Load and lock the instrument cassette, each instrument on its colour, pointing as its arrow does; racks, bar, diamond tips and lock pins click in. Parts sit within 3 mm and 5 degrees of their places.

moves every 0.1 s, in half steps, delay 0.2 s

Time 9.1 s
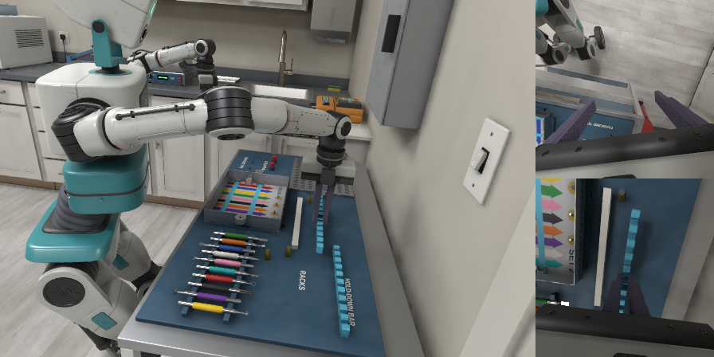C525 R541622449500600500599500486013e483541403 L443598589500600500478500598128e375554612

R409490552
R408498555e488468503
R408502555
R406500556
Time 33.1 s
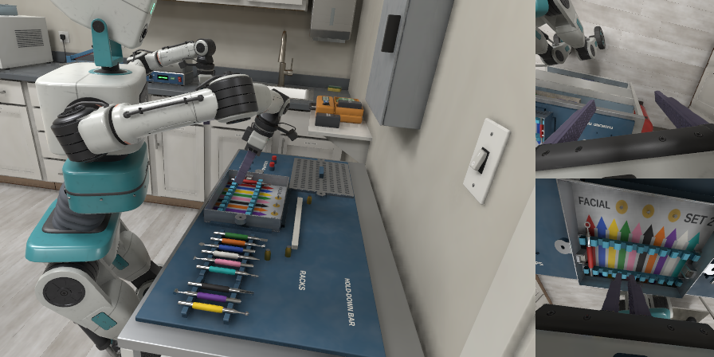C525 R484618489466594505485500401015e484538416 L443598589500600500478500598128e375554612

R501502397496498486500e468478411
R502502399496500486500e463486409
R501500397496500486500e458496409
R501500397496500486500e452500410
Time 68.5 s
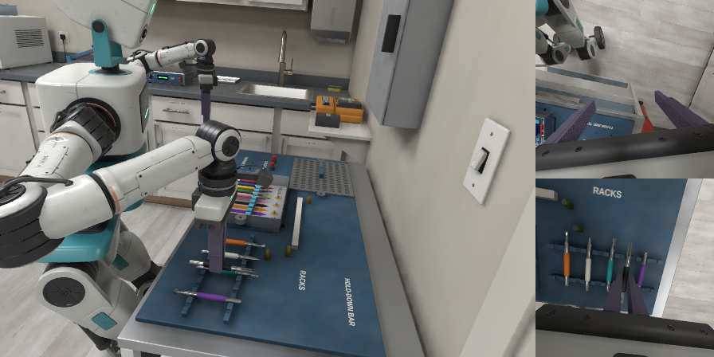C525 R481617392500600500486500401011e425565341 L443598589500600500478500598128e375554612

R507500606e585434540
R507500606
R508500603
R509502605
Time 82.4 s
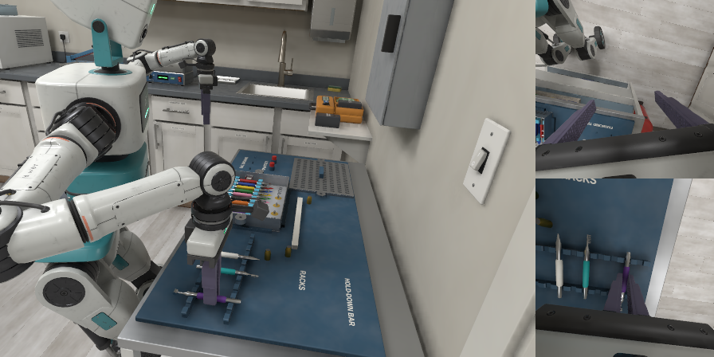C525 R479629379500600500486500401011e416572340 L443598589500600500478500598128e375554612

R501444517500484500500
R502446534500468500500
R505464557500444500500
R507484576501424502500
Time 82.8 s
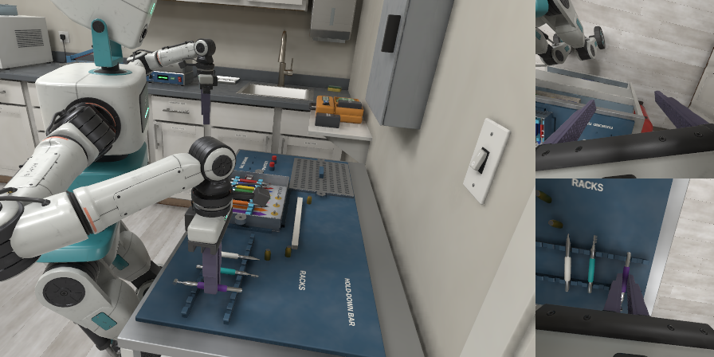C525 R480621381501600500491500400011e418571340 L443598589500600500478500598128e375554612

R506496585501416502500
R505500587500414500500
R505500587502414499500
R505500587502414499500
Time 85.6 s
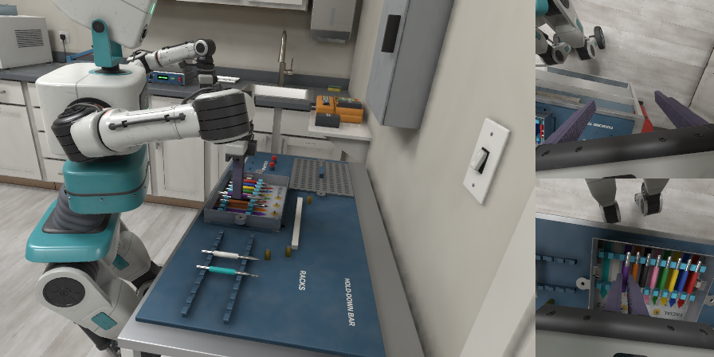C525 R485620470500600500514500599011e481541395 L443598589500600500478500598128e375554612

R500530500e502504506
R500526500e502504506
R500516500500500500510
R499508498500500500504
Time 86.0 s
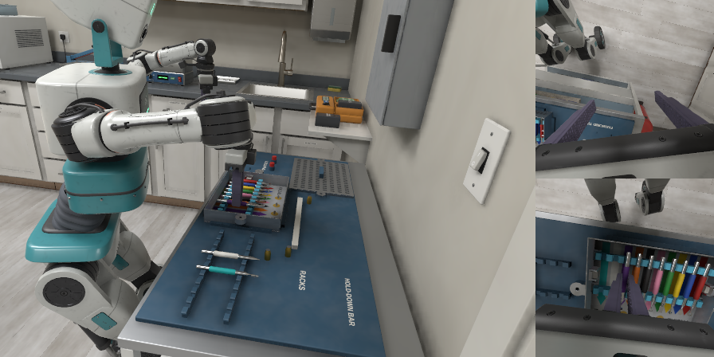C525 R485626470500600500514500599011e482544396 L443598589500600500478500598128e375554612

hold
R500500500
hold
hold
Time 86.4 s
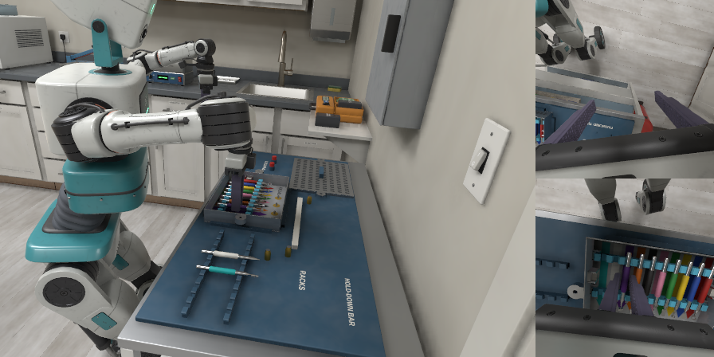C525 R485629469500600500514500599020e483545396 L443598589500600500478500598128e375554612

hold
hold
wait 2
R500476500
R499454494500500500503
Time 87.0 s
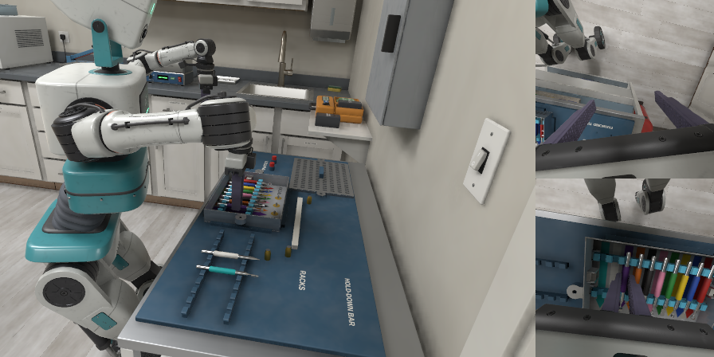C525 R485629470500600500514500599015e483545396 L443598589500600500478500598128e375554612

R500452474
R497464449
R496480421
R496492399
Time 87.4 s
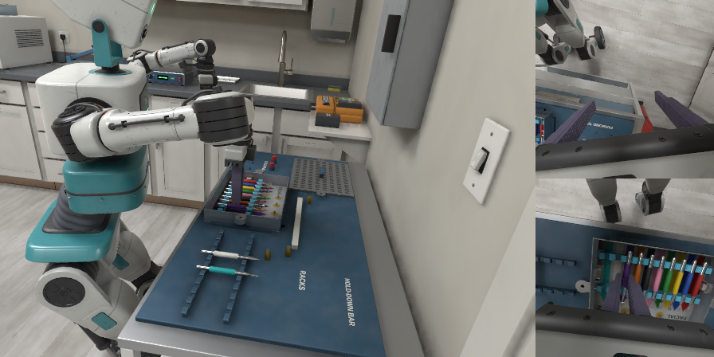C525 R485621467500600500514500599015e481542393 L443598589500600500478500598128e375554612

R495500389e441514399
R495502387e432516403
R495500389
R496500391
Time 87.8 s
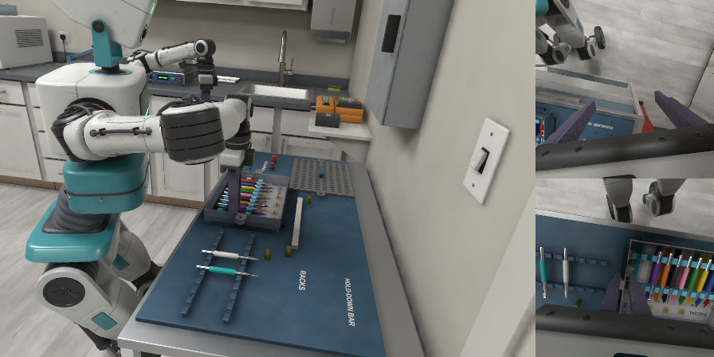C525 R484618447500600501514499599018e471543373 L443598589500600500478500598128e375554612

R497500392
R496502401
R498512431
R499520463
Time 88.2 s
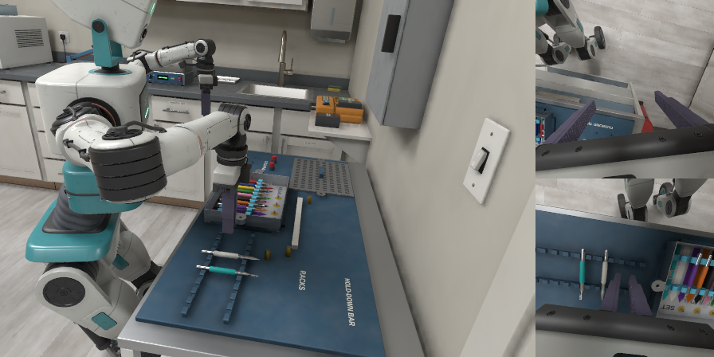C525 R483618423500600501514499599018e453551354 L443598589500600500478500598128e375554612

R501516487497498499500
hold
hold
hold
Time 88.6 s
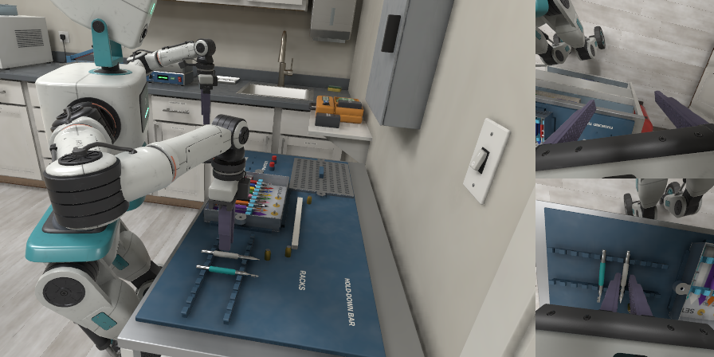C525 R483621413500600501514499599018e445555348 L443598589500600500478500598128e375554612

R500516500
R500532500
R500536500
R500530500500502500500
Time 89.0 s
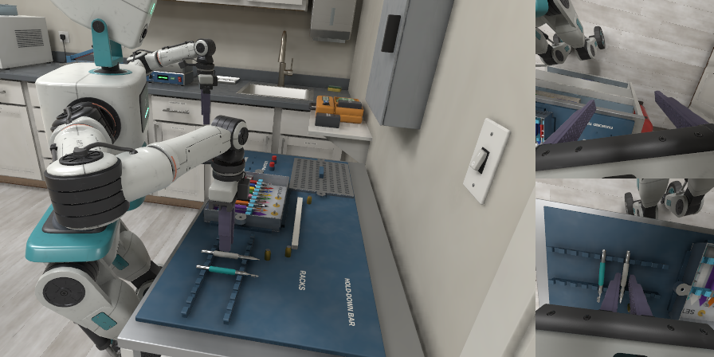C525 R483623413500600500513500599018e445556348 L443598589500600500478500598128e375554612

R500516500
R500504500500500500500
R500500500
R500500500500500500482
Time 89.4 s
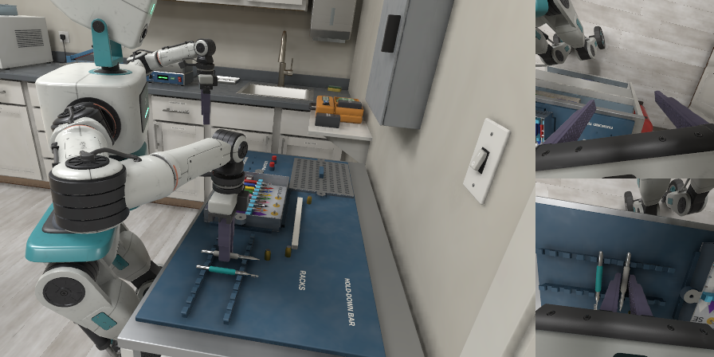C525 R483629413500600500514500599018e445557348 L443598589500600500478500598128e375554612

hold
hold
hold
hold
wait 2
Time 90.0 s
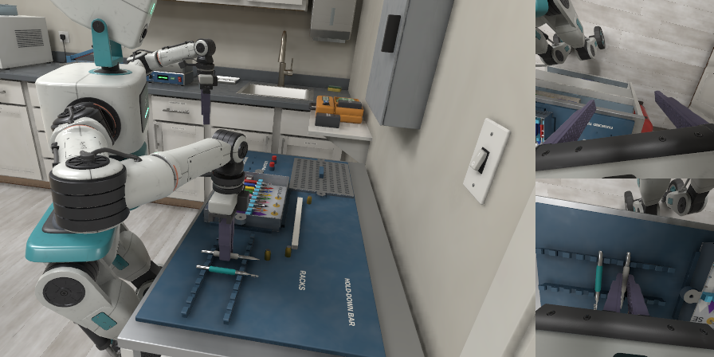C525 R483629413500600500514500599011e445557348 L443598589500600500478500598128e375554612

hold
R500478500
R500456504
R502444519
R501446537e530466520
R502464565
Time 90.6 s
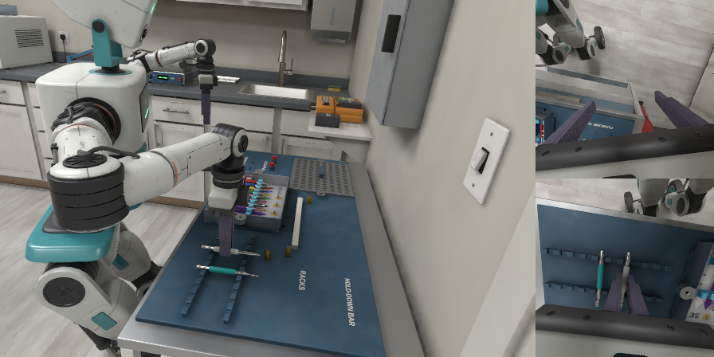C525 R483624414500600500514500599011e445556348 L443598589500600500478500598128e375554612

R504484590
R502496601
R504500605
R503500603e568466586
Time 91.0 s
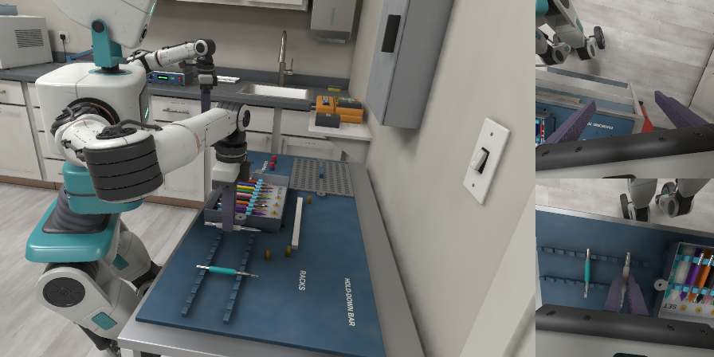C525 R483616427500600499514501599011e457548357 L443598589500600500478500598128e375554612

R501500604
R504500599
R503504588
R502512560
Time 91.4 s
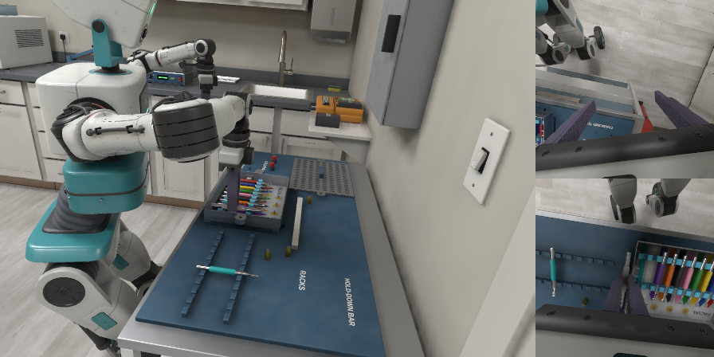C525 R484616449500600499514501599011e472541376 L443598589500600500478500598128e375553612

R500520530
R500514511
hold
R500500500
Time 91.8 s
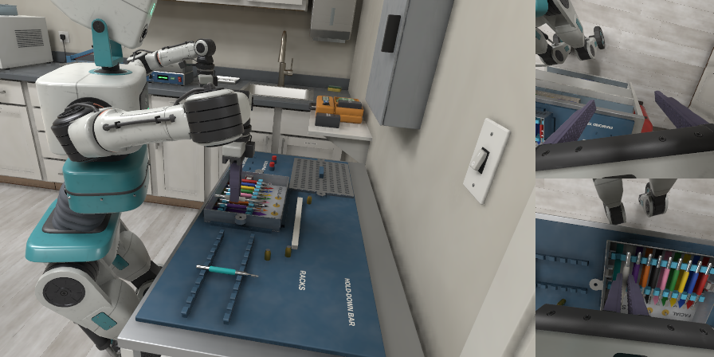C525 R484619463500600499514501599011e479541389 L443598589500600500478500598128e375554612

hold
R502502499
R500512500
R500524500
R500530500
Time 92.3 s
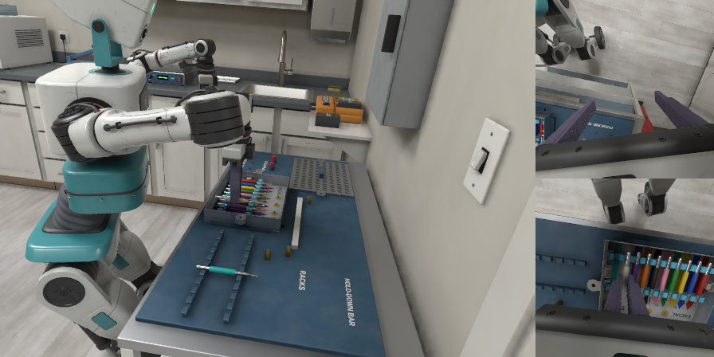C525 R484620464500600500514500599011e479541389 L443598589500600500478500598128e375554612

R500532500
R498528501e503508503
R500520500500500500510e502502506
R500510500500500500504
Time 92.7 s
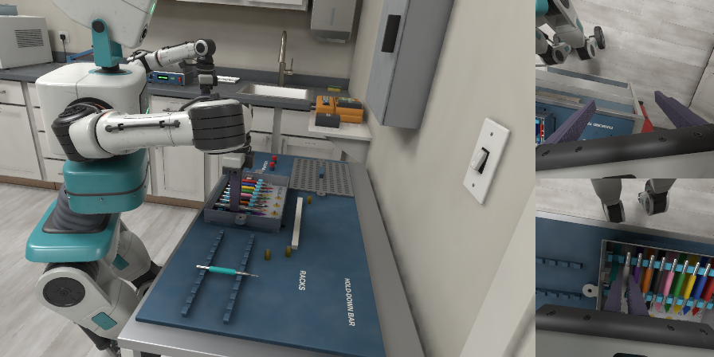C525 R484626464500600500514500599011e480544390 L443598589500600500478500598128e375554612

R500504500
hold
hold
hold
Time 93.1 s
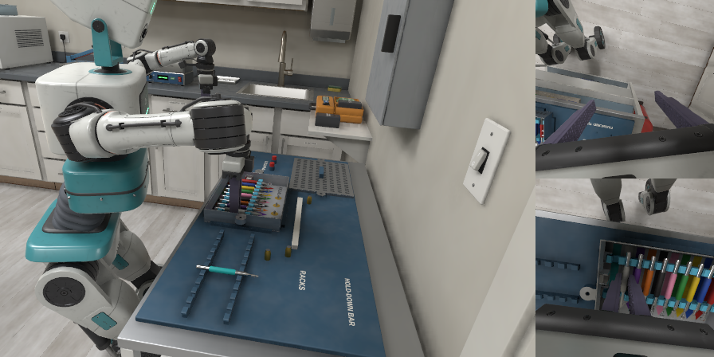C525 R484628464500600500514500599015e481544390 L443598589500600500478500598128e375553612

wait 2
R500478500
R500458496500500500503
R498454479500500504500
R494462457501500508500
R489476429502500514500
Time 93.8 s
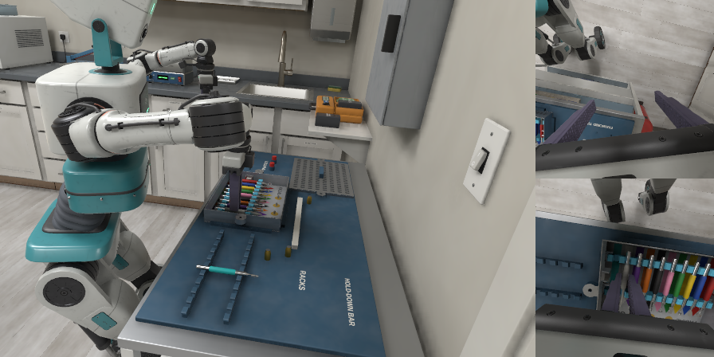C525 R484624463500600500514500599015e480543389 L443598589500600500478500598128e375553612

R485492406502500519500
R483500396502500521500
R483500396502500521500e438522418
R483498396502500521500
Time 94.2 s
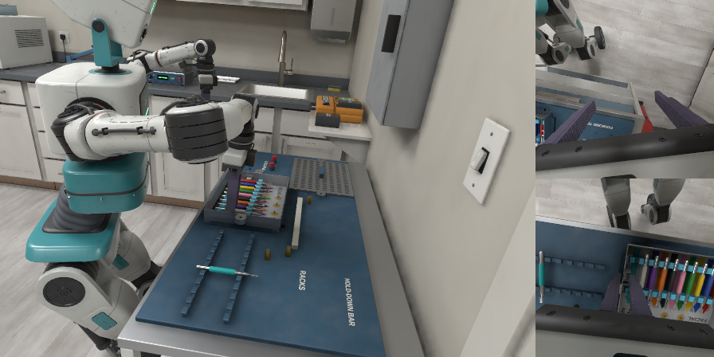C525 R482618449490600501514500599018e473544375 L443598589500600500478500598128e375554612

R485496395502500521500
R485498395501500522500
R486498397501500522500
R486498402500500520500
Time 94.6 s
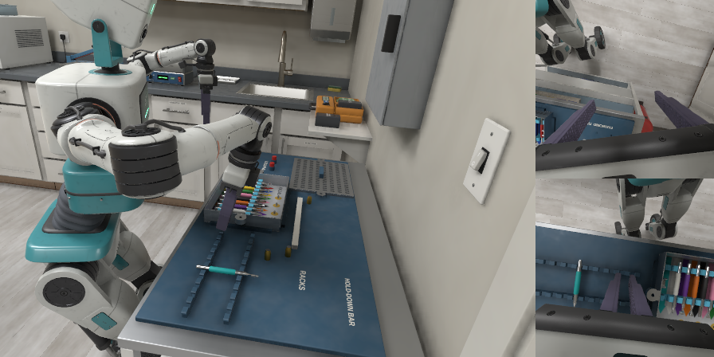C525 R478618426475597505514499599018e458551357 L443598589500600500478500598128e375554612

R487500410499500518500
R493510438499498513500
R497520468
R499516487
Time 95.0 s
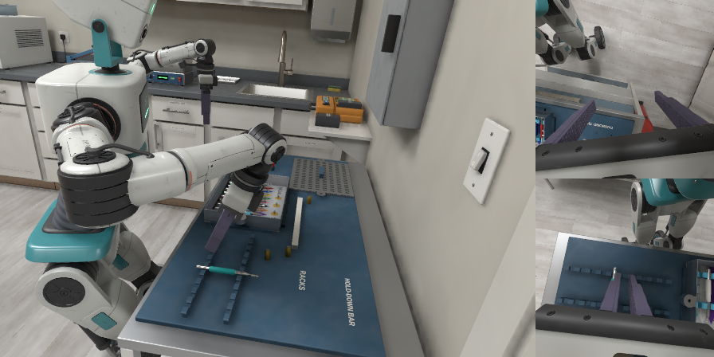C525 R475618405461592506515499599018e447556349 L443598589500600500478500598128e375554612

R500506496498500501500
hold
R501500502
R501502502
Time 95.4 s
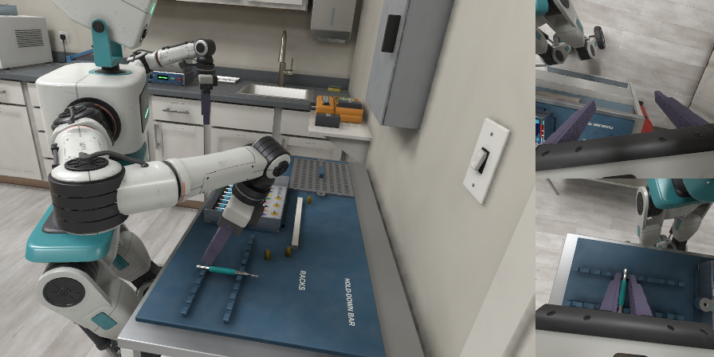C525 R475620400458591506514500599018e445557348 L443598589500600500478500598128e375554612

R501516502
R500530500
R500534500
R500530500
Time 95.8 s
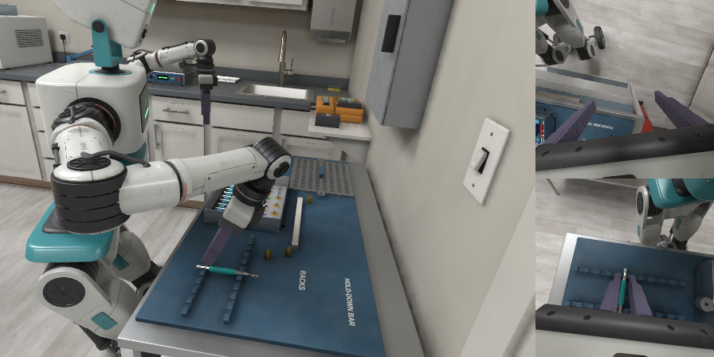C525 R475622401458591506514500599018e446557348 L443598589500600500478500598128e375554612

R500518500
hold
hold
R500500500500502500482
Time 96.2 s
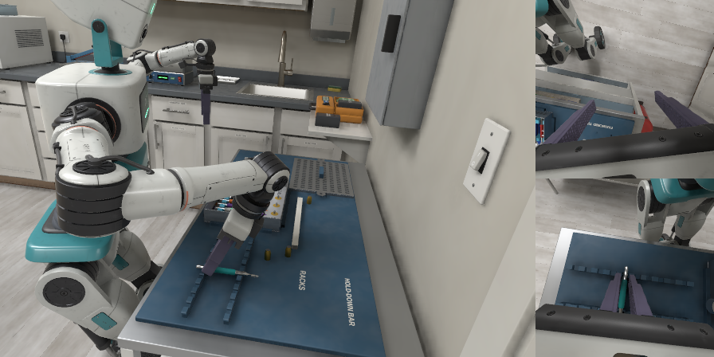C525 R475628401458590505514500599018e446559349 L443598589500600500478500598128e375554612

hold
hold
hold
hold
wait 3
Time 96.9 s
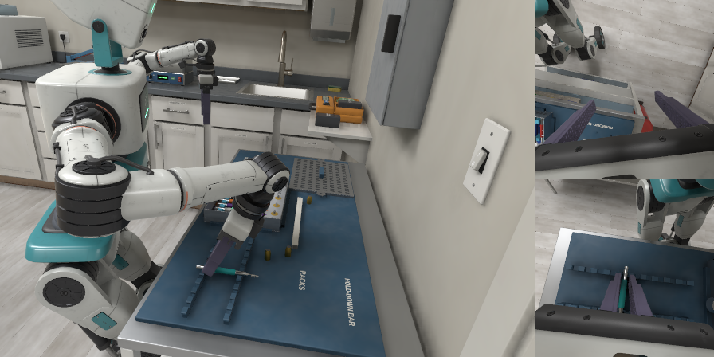C525 R475628401458591506515500599018e446559349 L443598589500600500478500598128e375554612

hold
hold
R500480500
R501460502e498484501
R501448517
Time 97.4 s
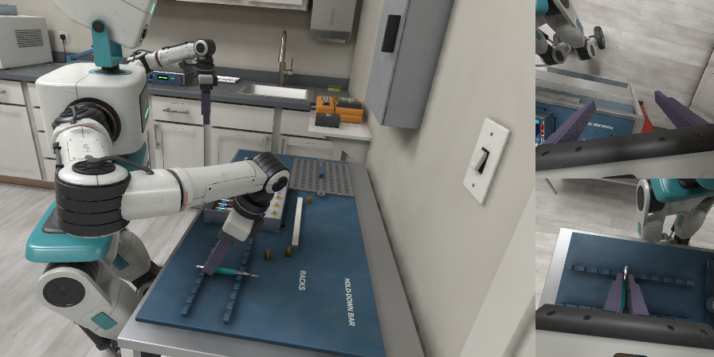C525 R475628401458591506515500599011e446559349 L443598589500600500478500598128e375554612

R501446537
R501462563501498502500
R501482582502500504500
R502494595502500504500
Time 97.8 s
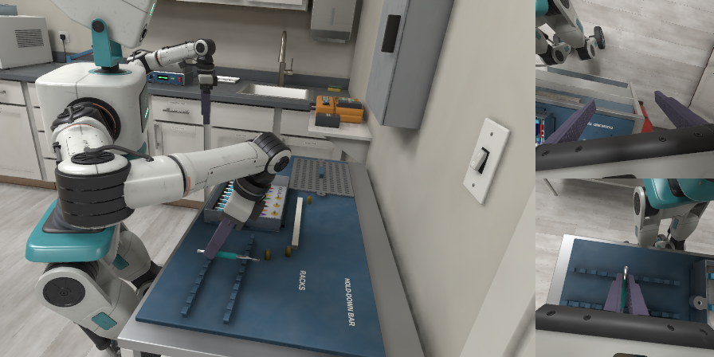C525 R475618404458591506515500599011e448555350 L443598589500600500478500598128e375553612

R502496600502500504500
R502496600e560478557
R502498600501502502500e557478562
R504498599502500504500e555482568
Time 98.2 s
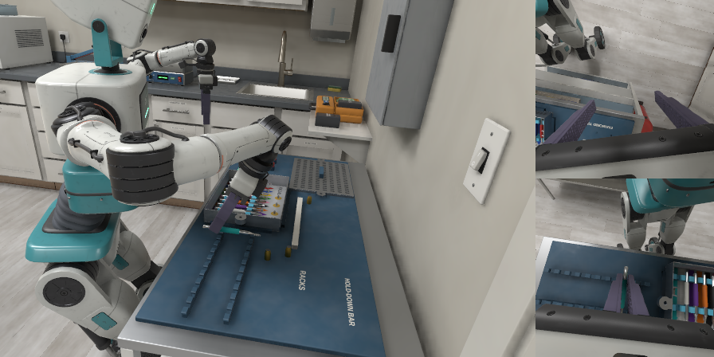C525 R475615424456590505514501599011e461551360 L443598589500600500478500598128e375553612

R504498599
R503498592
R500500581503502501500
R502510554
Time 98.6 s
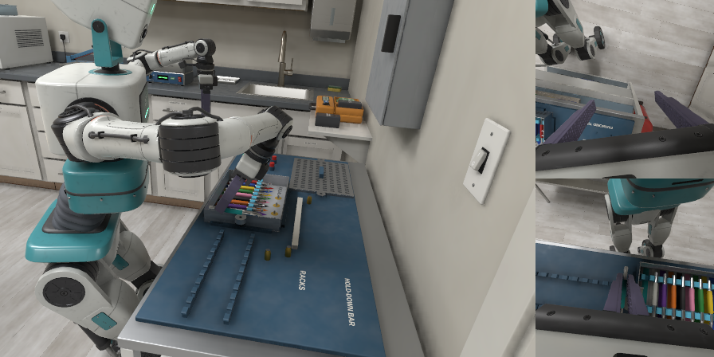C525 R475615446454588505513501599011e474547375 L443598589500600500478500598128e375554612

R501518528
R501514508
R500506500500500500500
hold
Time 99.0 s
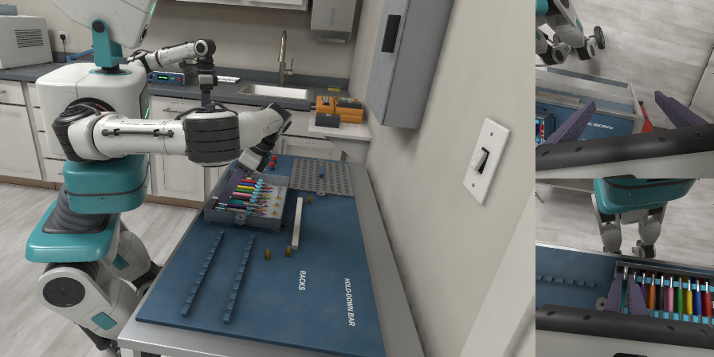C525 R475617458453588506514501599011e479548385 L443598589500600500478500598128e375554612

hold
R500512500
R500524500
R500532500
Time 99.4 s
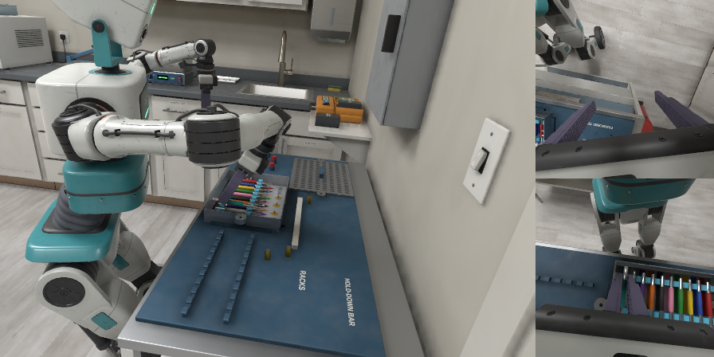C525 R476618458453588506514501599011e479548385 L443598589500600500478500598128e375554612

R501534502e503510503
R500530500e502504506
R500522500500500500510e502504506
R500510500500500500504e501504502
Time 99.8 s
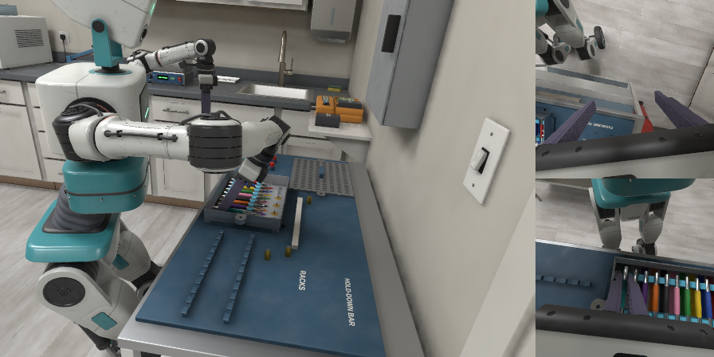C525 R476625459453588506514501599011e480551386 L443598589500600500478500598128e375554612

Re501506497
hold
hold
hold
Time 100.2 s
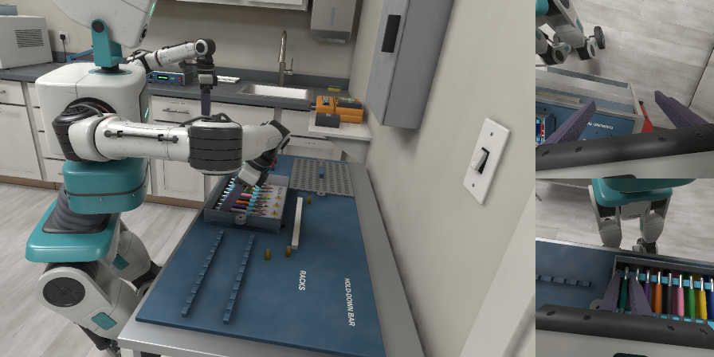C525 R475626458453588506514501599015e480552386 L443598589500600500478500598128e375553612

hold
hold
R501484502
R503466501500502500516
R516462502498514496500
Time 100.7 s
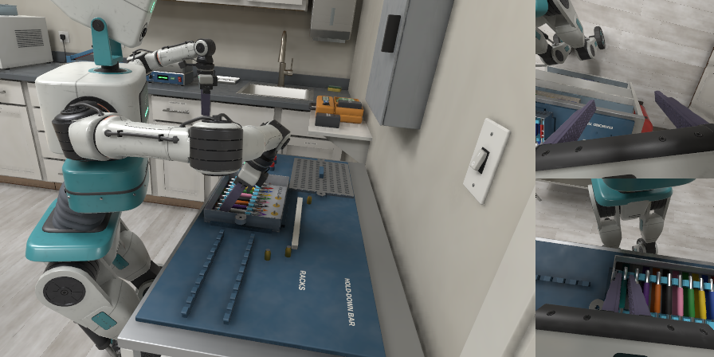C525 R475626458453588506514501599015e480552386 L443598589500600500478500598128e375553612

R535470505498528490500
R560486507495548485500e485476480
R579498507492566482500e487478484
R590502507489574481500e489478490
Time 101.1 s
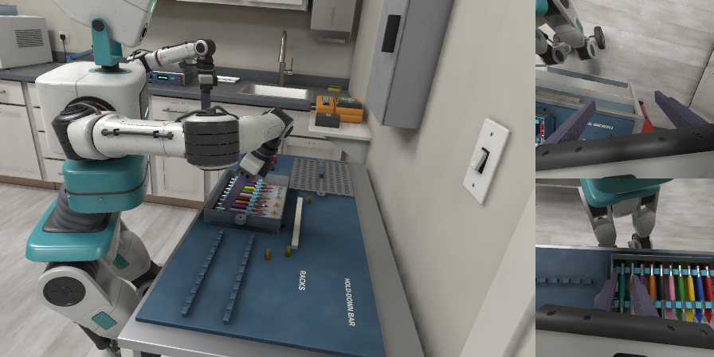C525 R481619459459590512529501596030e479549384 L443598589500600500478500598128e375553612

R594502505485576480500
R593504503481576482500
R592504501480578485500
R591502500479578487500
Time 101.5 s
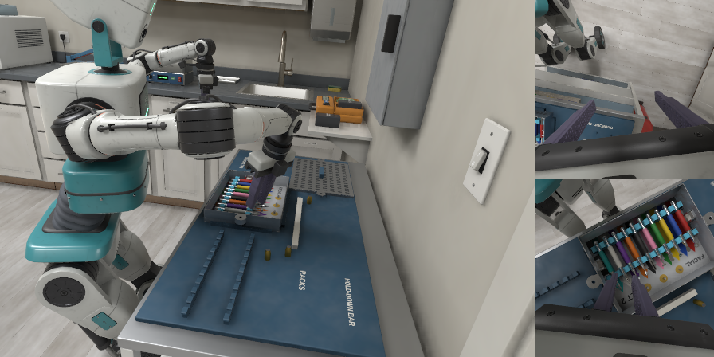C525 R500620461481596519575501566030e477544382 L443598589500600500478500598128e375554612

R588502497476576491500e515472561
R580502498478570494500
R569502498481562495500
R547512497486542497500
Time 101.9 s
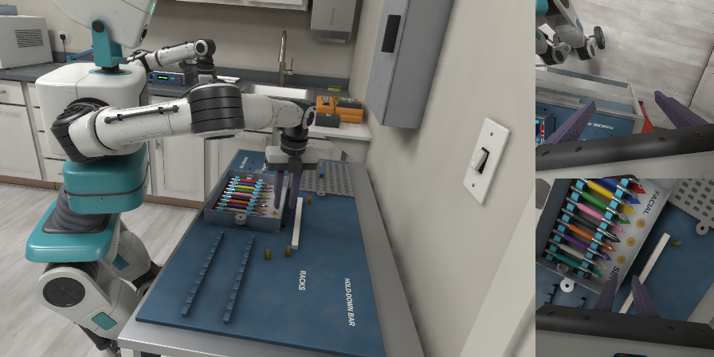C525 R520620461498600508599501514030e480539392 L443598589500600500478500598128e375554612

R523520499493522499500
R508516499497508499500
hold
R498500501500500500500
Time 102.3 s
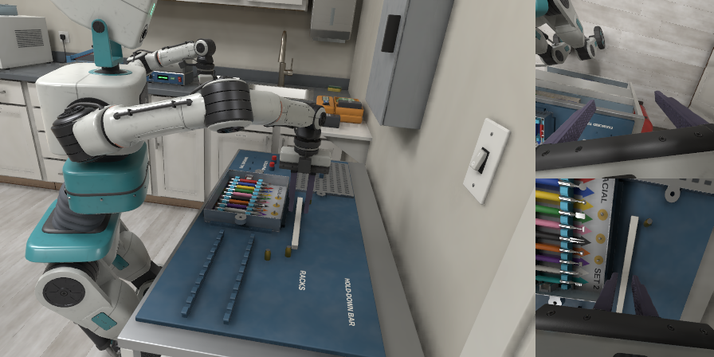C525 R529623460500600500599500486030e483539403 L443598589500600500478500598128e375554612

hold
R500504500
R502518504
R501532506
R501538506
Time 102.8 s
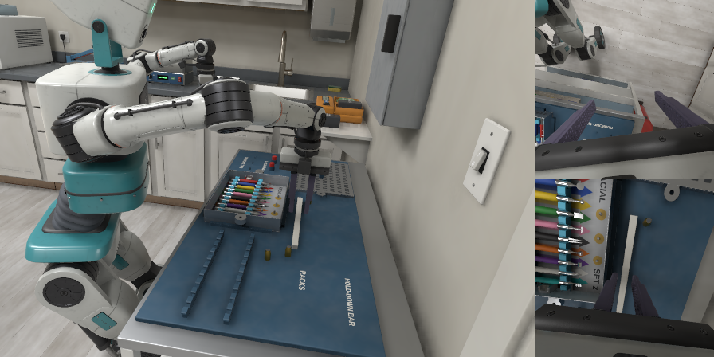C525 R529623460500600500599500486030e483539403 L443598589500600500478500598128e375554612

R501536502
R500522500
hold
R500500500
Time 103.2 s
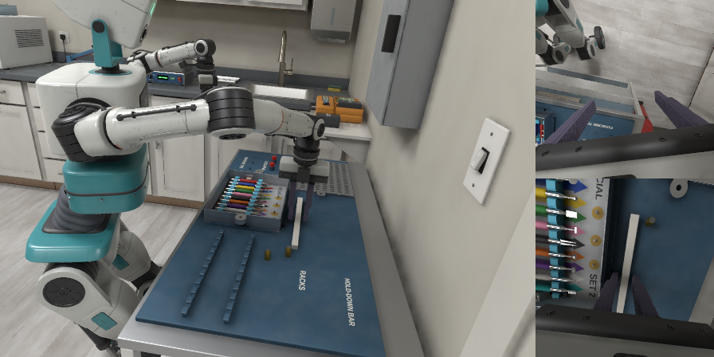C525 R529631461500600500599500486030e484543405 L443598589500600500478500598128e375554612

R500500500500500500469
hold
hold
hold
hold
